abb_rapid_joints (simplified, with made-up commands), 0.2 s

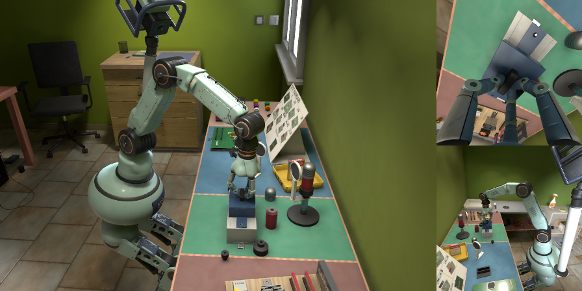R joints 27 17 87 3 67 -37, 442 -228 127, -5 -4 -100, 98 17 -5, 9, tips 0 -17 147, 5 9 144, -7 9 144. Torso joints 127. Base. Camera 557 -1151 820, -19 86 -48, 98 20 -2
MoveAbsJ [26.7,16.6,87.2,2.5,67.0,-37.0], v10, fine, tool0;
g_MoveTo 9.1;
Set_thumb [0.0,-16.5,146.8];
Set_index [4.8,9.0,143.7];
Set_middle [-6.8,8.6,144.4];
Set_torso [127.0];
Set_base [0.0,0.0,0.0];

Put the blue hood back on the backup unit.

MoveAbsJ [26.5,16.8,87.4,2.0,66.7,-36.6], v20, fine, tool0;
g_MoveTo 8.6;
Set_thumb [0.0,8.8,132.5];
Set_index [-13.3,-7.8,127.6];
Set_middle [12.2,-7.1,128.2];
Set_base [0.0,-0.2,0.0];
